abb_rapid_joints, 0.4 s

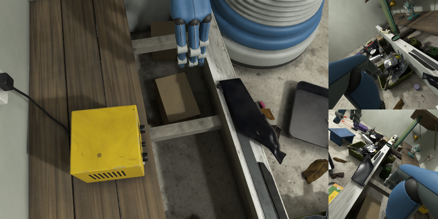R joints 90 20 -21 123 -29 76 6, 355 -484 170, 0 0 -100, 100 0 0, 154, tips 26 -17 196, 37 167 199, 7 168 200, -22 168 194. L joints 92 -6 41 84 49 50 -59, 675 -81 228, 0 0 -100, -100 0 0, 154, tips 26 17 196, 37 -167 199, 7 -168 200, -22 -169 194. Torso joints 109. Camera 853 -682 805, -39 10 -92, 20 98 2
T_ROB_R: MoveAbsJ [90.3,19.9,-21.0,123.3,-29.3,75.5,5.5], vmax, fine, tool0;
T_ROB_R: g_MoveTo 153.6;
T_ROB_R: Set_thumb [26.3,-17.3,196.4];
T_ROB_R: Set_index [37.1,167.0,198.5];
T_ROB_R: Set_middle [7.0,167.8,199.6];
T_ROB_R: Set_ring [-22.1,168.4,193.7];
T_ROB_L: MoveAbsJ [92.3,-5.7,41.0,83.9,48.7,50.3,-58.7], vmax, fine, tool0;
T_ROB_L: g_MoveTo 153.6;
T_ROB_L: Set_thumb [26.4,17.3,196.4];
T_ROB_L: Set_index [37.1,-167.0,198.5];
T_ROB_L: Set_middle [7.1,-167.6,199.6];
T_ROB_L: Set_ring [-22.1,-168.6,193.7];
Set_torso [109.3];

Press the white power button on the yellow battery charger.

T_ROB_R: MoveAbsJ [90.3,19.9,-21.0,123.3,-29.5,75.5,5.6], vmax, fine, tool0;
T_ROB_R: g_MoveTo 134.3;
T_ROB_R: Set_thumb [102.8,48.7,187.1];
T_ROB_R: Set_index [41.6,201.8,179.4];
T_ROB_R: Set_middle [6.9,192.9,195.1];
T_ROB_R: Set_ring [-23.6,180.9,189.2];
T_ROB_L: MoveAbsJ [92.3,-5.8,41.0,83.9,49.0,50.3,-58.9], vmax, fine, tool0;
